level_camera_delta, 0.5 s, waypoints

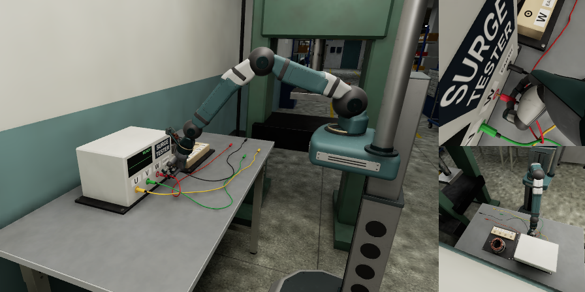R -213 519 1039, -64 62 -45, 23 71 66, 1, tips 17 35 106, 19 56 108, 7 45 63. Base. Camera 572, 1 34 94, 100 -2 0

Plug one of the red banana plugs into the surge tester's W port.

R479498506497506495499t503519490i504481487m500500499 B500500500
